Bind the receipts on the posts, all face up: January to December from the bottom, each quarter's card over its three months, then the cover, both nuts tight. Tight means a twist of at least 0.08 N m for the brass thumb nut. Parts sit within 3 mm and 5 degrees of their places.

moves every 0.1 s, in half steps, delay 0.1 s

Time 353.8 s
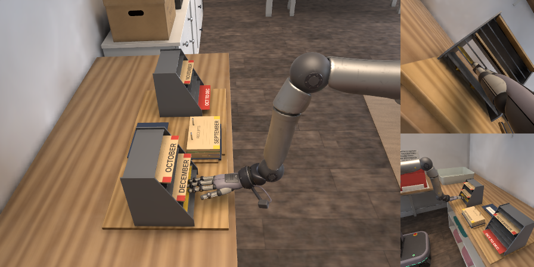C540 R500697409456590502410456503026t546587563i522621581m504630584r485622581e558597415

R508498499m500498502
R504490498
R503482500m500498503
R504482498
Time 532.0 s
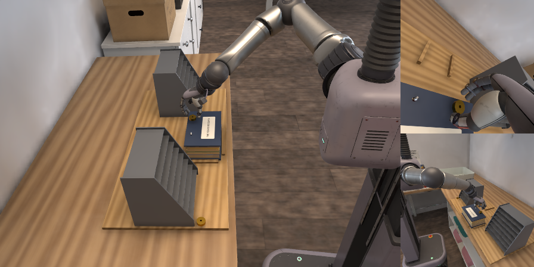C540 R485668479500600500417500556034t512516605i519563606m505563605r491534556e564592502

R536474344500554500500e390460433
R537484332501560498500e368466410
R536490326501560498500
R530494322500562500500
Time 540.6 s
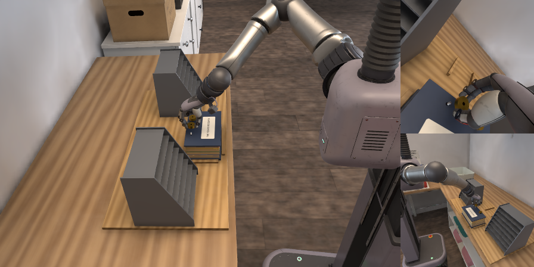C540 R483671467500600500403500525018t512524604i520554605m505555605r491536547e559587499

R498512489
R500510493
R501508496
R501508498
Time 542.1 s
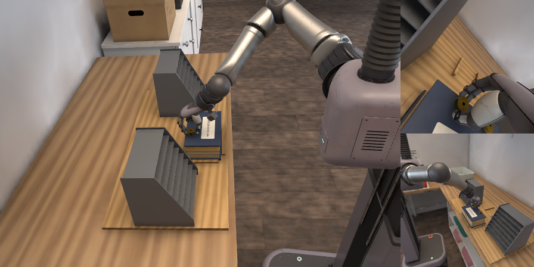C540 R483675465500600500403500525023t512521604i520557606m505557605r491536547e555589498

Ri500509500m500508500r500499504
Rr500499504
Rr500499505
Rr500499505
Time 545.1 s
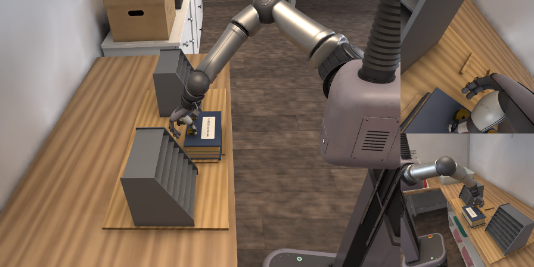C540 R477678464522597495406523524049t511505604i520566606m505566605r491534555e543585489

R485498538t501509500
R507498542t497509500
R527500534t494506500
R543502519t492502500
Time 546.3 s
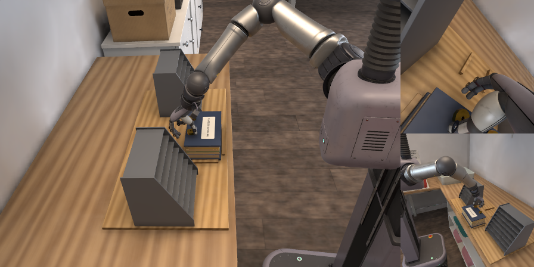C540 R478678464522597495406523524048t508505604i520566606m505566605r491534555e543585488

R485498538t501509500
R507498542t497509500
R527500534t494508500
R544502522
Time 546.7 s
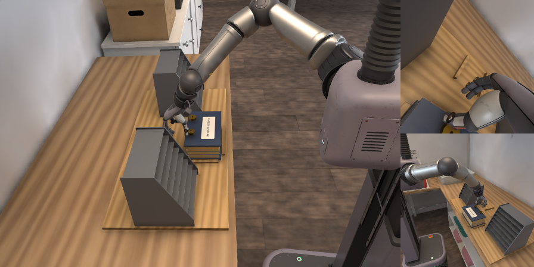C540 R472677467522597494406523524041t523512604i520566606m505566605r491534555e542586488

R548504498t490498500
R542506476t491492500
R525504459t494487501
R500500453t499487501
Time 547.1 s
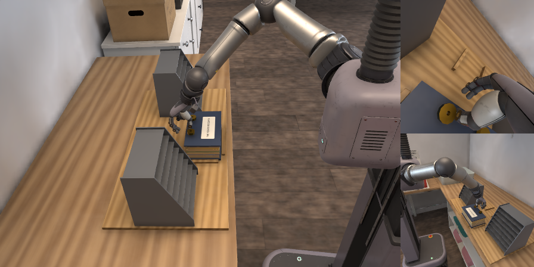C540 R478677470522597494406523524030t509523603i520566606m505566605r491534555e547585491

R478498459t504490501
R462498478t508496501
R460498494t509502501
Rt507507501
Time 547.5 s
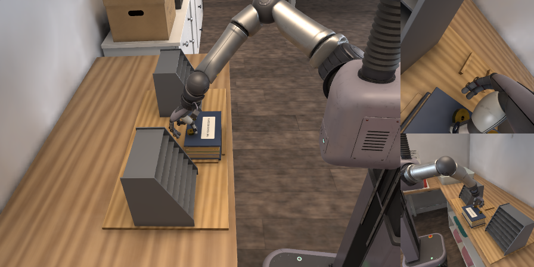C540 R477678464522597495406523524050t508503604i520566606m505566605r491534555e543585488

R485498504t503510501
Rt500510500
Rt498508500
Rt497505500
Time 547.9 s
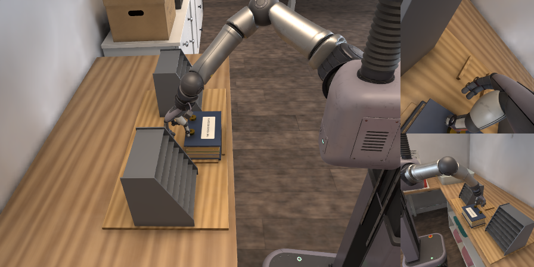C540 R473677464522597494406523524042t516511605i520566606m505566605r491534555e541585487

Rt497501500
R500500503
R500500507
R498498513t498498500
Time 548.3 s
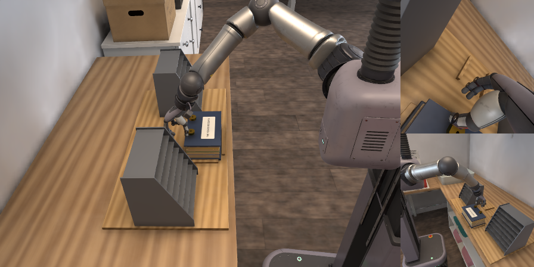C540 R473677464522597495406523524038t514515605i520566606m505566605r491534555e541585487

R497498515t497498500
R498498516t495498499
R501500516t494497499
R507500515
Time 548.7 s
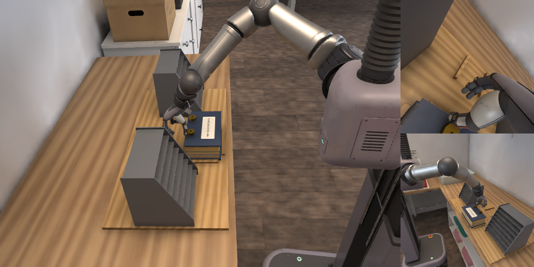C540 R472677467522597494406523524038t515515604i520566606m505566605r491534555e542586488

R509500514t495496500
R509500514t495495500
R513500512t496494500
R514498508t498493501
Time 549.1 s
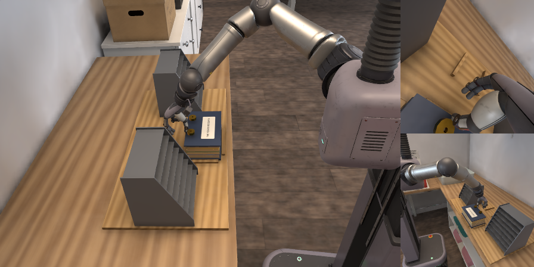C540 R473678469522597495406523524037t511516604i520566606m505566605r491534555e543586489

R516498504
R518498503t501494501
R519498501
R518498498t503495500
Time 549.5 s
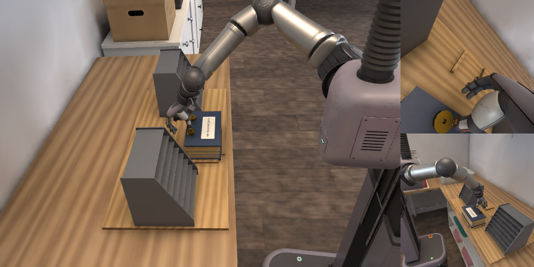C540 R475678471522597495406523524040t509513604i520566606m505566605r491534555e545586490

R516498494
R516498492t504497500
R517498490t504498500
R514496488t505499500
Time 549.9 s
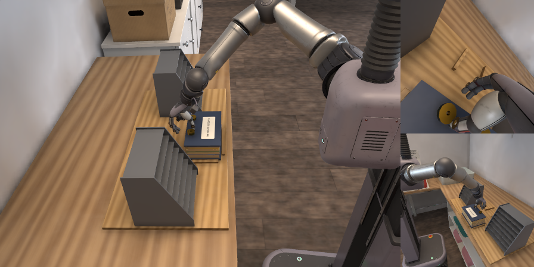C540 R477678470522597495406523524043t510510604i520566606m505566605r491534555e546585491

R511498485
R509498484t505500500
R507498483t505501500e502504504
R506498482t505502500e500504503
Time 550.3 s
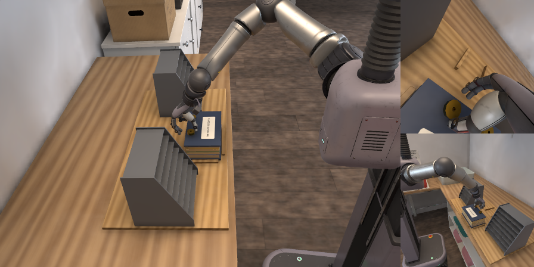C540 R479678469522597495406523524044t512509604i520566606m505566605r491534555e547585491

R501498481t504503500
R496498482t504504500
R494498481t502505500
R493498483t501505500
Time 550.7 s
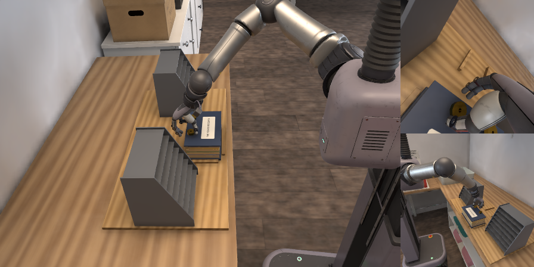C540 R480678466522597495406523524044t515509604i520566606m505566605r491534555e547585491

R491498486t500506500
R488498489t500506500
R486498492t499506500
R485500494t498505500
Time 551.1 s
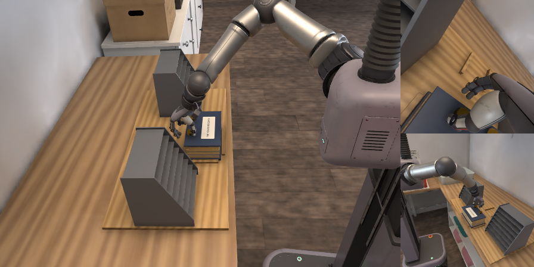C540 R478677464522597495406523524041t516512605i520566606m505566605r491534555e545585490

R485498497t497505500
R484498498
R484498501t497506499
R484498506t496507499
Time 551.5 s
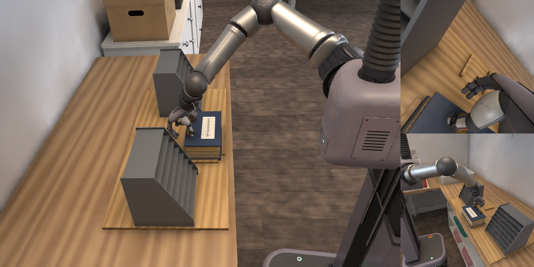C540 R476677463522597494406523524042t515511605i520566606m505566605r491534555e543585489

R485500507
R489500509t496502499
R492500511t495501500
R495500514t495499500
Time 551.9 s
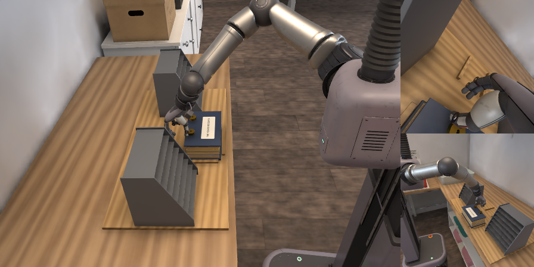C540 R473677464522597494406523524036t515517604i520566606m505566605r491534555e542586488

R496498516t494499500
R501498498
Rt491500499
hold
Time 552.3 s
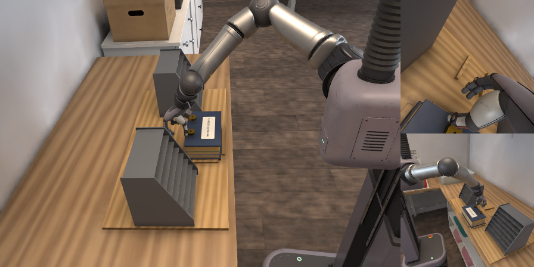C540 R473677465522597494406523524039t516514605i520566606m505566605r491534555e542586488

Rt492499499
Rt492498499
R503498502
Rt492497500
R503494502
R503488502t492496500
R503482502
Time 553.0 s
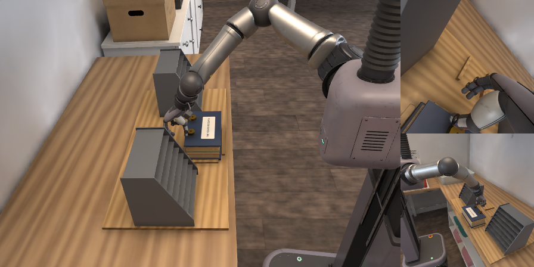C540 R473677464522597494406522524038t513515604i520566606m505566605r491534555e542586488

R503478502
R506482502t494495500
Rt496494500
Rt497493500
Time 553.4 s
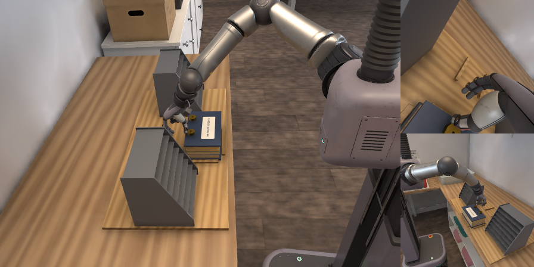C540 R473675464522597494406522524037t509516604i520566606m505566605r491534555e542585488

Rt498492500
Rt499492500
Rt500491500
Rt502497500
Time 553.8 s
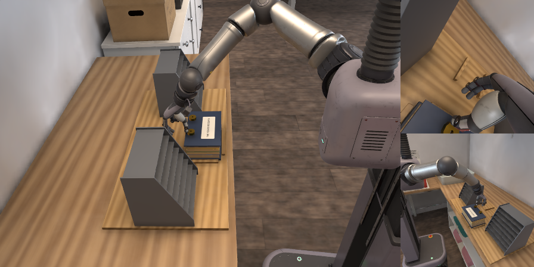C540 R473675465522597494406523524040t508513604i520566606m505566605r491534555e543585488

Rt504502500
Rt504504500
R501498496
hold
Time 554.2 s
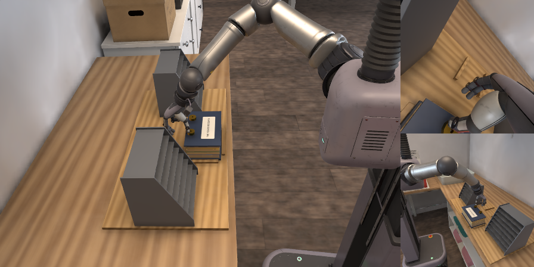C540 R473675465522597494406523524042t512511604i520566606m505566605r491534555e543585488

hold
hold
R501498498
hold
R503496500502500504500i500499499
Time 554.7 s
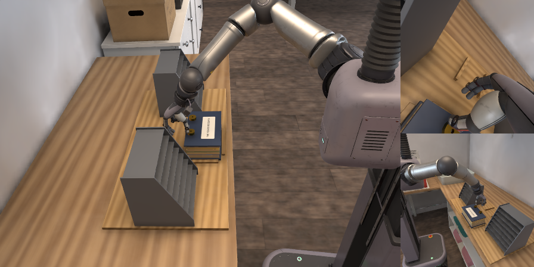C540 R473674464522597495406523524041t513512604i520566606m505566605r491534555e543585488

R503490500504500515500t500505500i500497500m500498500
R511486498506498526500t500504500i500497500m500497500
R528486498506488529500t500505500
R546490498504480525500t500499500m501500500
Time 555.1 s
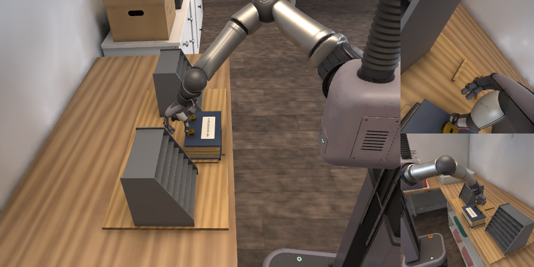C540 R474673465514599497404514524035t513516604i520564605m505564605r491534555e544584489

R560496499504472522500t500499500m501500500
R558498498502468518500t500499500
R541502498501460513500m500499500
R522506496501458506500
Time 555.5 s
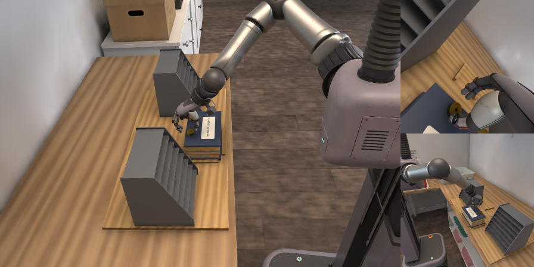C540 R482673465502600499400502510035t513515604i520563605m506563605r491534555e555585496

R508512496500460503500
R501514498500470500500
R501514498500480500500
R501512498
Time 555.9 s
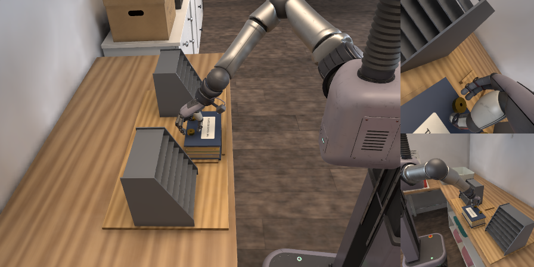C540 R483675465500600500401500489035t513515604i520563605m506563605r491534555e558585498

hold
hold
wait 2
Rt500505500i500495500m500496500
hold
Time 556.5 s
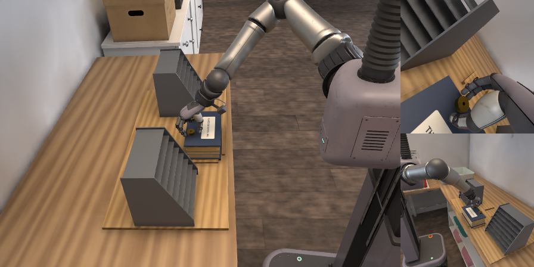C540 R483676465500600500401500486035t513515604i520563605m506562605r491534555e557585497

Ri500495500m500496500
Rt500504500i500495500m500496500
Rt500504500i500495500m500496500
Rt500504500i500495500m499500500
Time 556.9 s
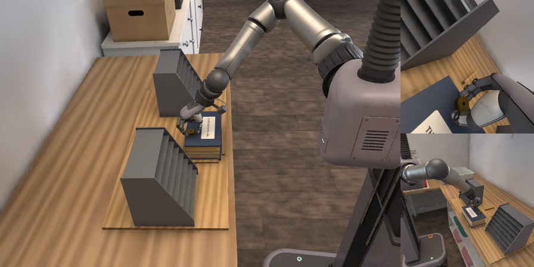C540 R483676465500600500401500486024t513520604i520557605m506558605r491534555e557585497

Rt500504500i500500499m500501500
Rt500507499i500495499m500496499
Rt501516495i499490497m500491497r500500498
hold
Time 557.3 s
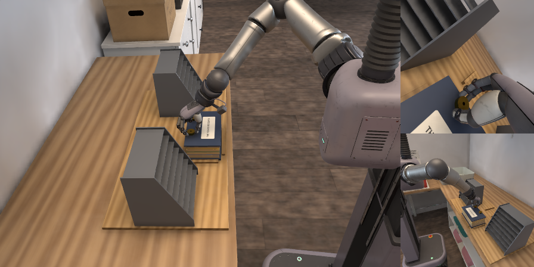C540 R483676465500600500401500486021t513523605i520556605m505557605r491534555e557585497

Rt502517494i498489497m499491497r500500497
Rt502518494
Rt503518493i498489496r500500498
Rr500500498
Rr500500498
Rt503520493i498488496m500490496r500500498
Rt504524490i497486495m500489495r500501498
R500498500500510500500t504525490m500488495r500501498
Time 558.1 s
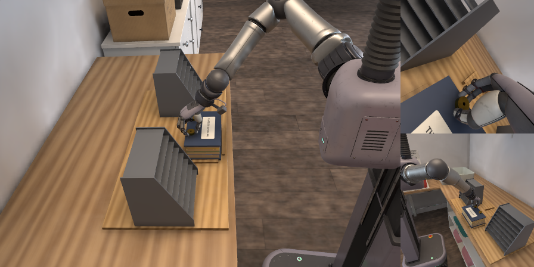C540 R483676465500600500401500486017t512524604i521554605m504555605r491534550e557585497

R500498500502520501500t504526490i497485495m500487495r500501498
R500496500502532501500
R500496500502536501500t505527489m500488495r500501499e503526510
R501498498500538500500
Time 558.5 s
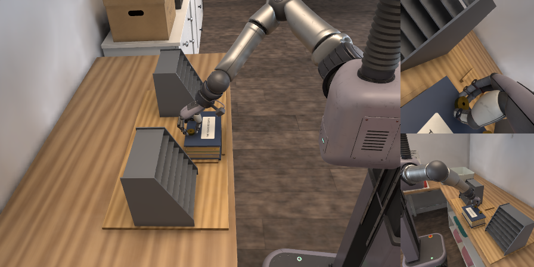C540 R483676465500600500400500497017t511524604i519554605m505554605r491535547e557587498

R500498500500538500500
R500498500500538500500
R500498500500540500500
R501498498500540500500
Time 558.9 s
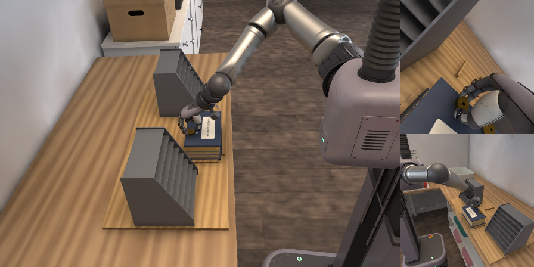C540 R483676465500600500402500517017t510524604i520554605m505554605r491536547e557590499

R500498500500540500500
R500498500500538500500
R500498500500538500500t509527489
R500498500501538498500
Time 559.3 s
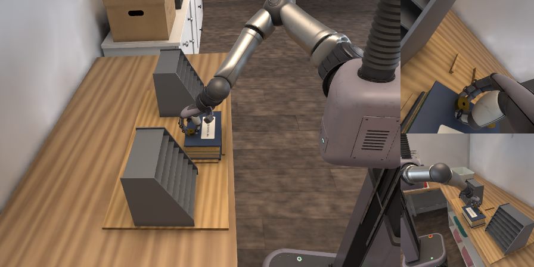C540 R483676465500600500407500538017t509524604i520553605m505554605r491536547e554590497

R501498498501540498500
R501498498501540498500
R501498498502540501500e474502484
R500498500502534501500t511527489
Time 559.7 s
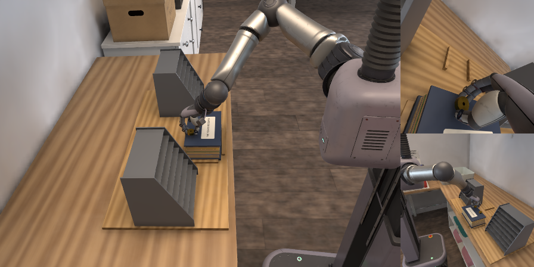C540 R483676465500600500417500556017t510524604i520553605m505555605r491536547e549589495

R502498501500526500500
R503498502500518500500
R503498502500516500500
R504498501501514498500
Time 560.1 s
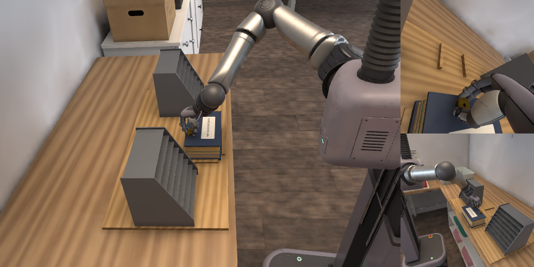C540 R482676465500600500426500567016t514525604i519551605m505555605r491536547e546590493

R504498501501514498500
R505498504500514500500
R505498504500514500500
R503498500500498500500
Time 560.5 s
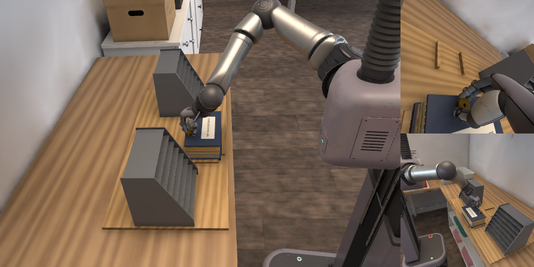C540 R482676464500600500430500571016t513525604i519551605m505556605r491536547e545590492

hold
hold
hold
hold
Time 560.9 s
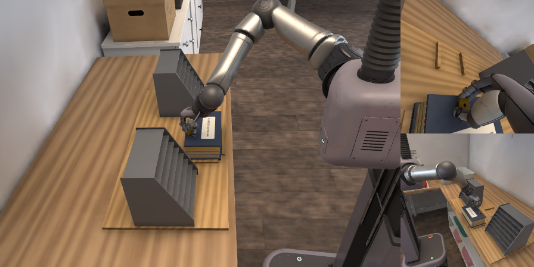C540 R482676464500600500429500571016t513525604i519551605m505556605r491536547e545590491

R503498500500508500500
R503498500500514500500
R503498500500520500500t506527489i499489496m499486494
R503498500500522500500
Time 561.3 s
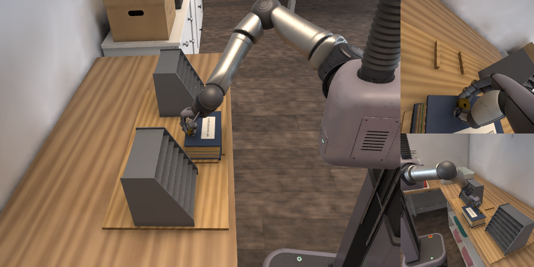C540 R482676464500600500431500572016t513525604i519551605m505556605r491536547e544590491

R504498501500518500500
hold
hold
hold
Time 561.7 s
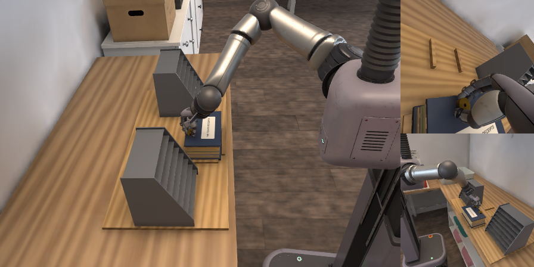C540 R482676464500600500438500579015t511525604i521550605m505556605r491536547e543590490

hold
R503498500500500500500
Rt509527488i497491496m499484493
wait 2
R503498500t506517494i499494498m500490496
Rt493497501i501501501m501499500
